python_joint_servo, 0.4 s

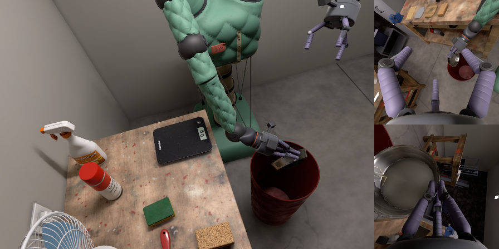R joints 5 84 33 32 93 43 -95, 694 95 833, 47 81 -36, -32 53 78, 7. L joints 21 6 28 110 86 35 27, 555 194 1179, 63 -58 -51, -72 -69 -10, 102. Torso joints 380. Camera 1074 -251 1728, -59 -2 -81, 21 96 -17
right.servo_j([0.095, 1.458, 0.580, 0.558, 1.626, 0.748, -1.660])
right.gripper.move(0.007)
left.servo_j([0.363, 0.102, 0.482, 1.915, 1.506, 0.613, 0.474])
left.gripper.move(0.102)
torso.move(0.380)

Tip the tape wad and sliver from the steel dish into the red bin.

right.servo_j([0.078, 1.589, 0.647, 0.350, 1.685, 0.815, -2.117])
right.gripper.move(0.000)
